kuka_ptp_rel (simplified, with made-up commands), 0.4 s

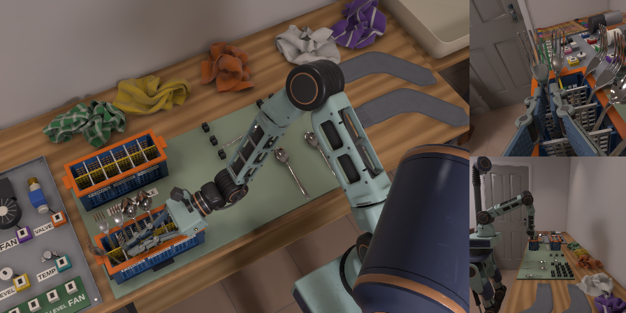R joints 4 59 33 121 106 44 -4, 378 437 976, 1 95 -31, 100 -1 2, 8. Torso joints 432. Base. Camera -107 456 2134, 44 -27 -86, -49 -87 2

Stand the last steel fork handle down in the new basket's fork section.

PTP_REL {A1 0.47, A2 -0.50, A3 -0.04, A4 0.59, A5 -0.11, A6 0.21, A7 -0.02}
GRIP(21.5)
